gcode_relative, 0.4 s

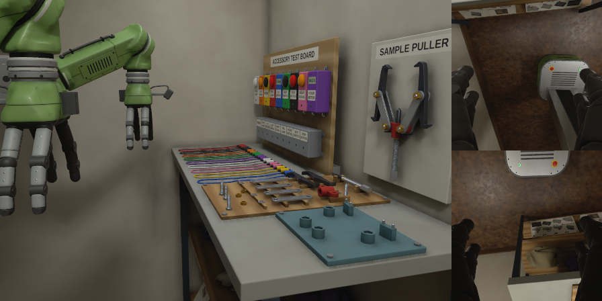R 308 -79 119, 0 0 -100, 0 100 0, 126, tips 18 -74 147, 18 74 147, -18 74 147, -18 -74 147. L 393 355 119, 0 0 -100, 0 -100 0, 126, tips 18 74 147, 18 -74 147, -18 -74 147, -18 74 147. Base. Camera 505 -583 259, 12 98 -18, 99 -13 -1

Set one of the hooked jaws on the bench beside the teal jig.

T1 G91 G1 X12.8 Y-11.3 Z-1.4 A0.1 B-1.5 C-0.5 S126.1
T2 G91 G1 X-0.3 Y-0.4 Z0.4
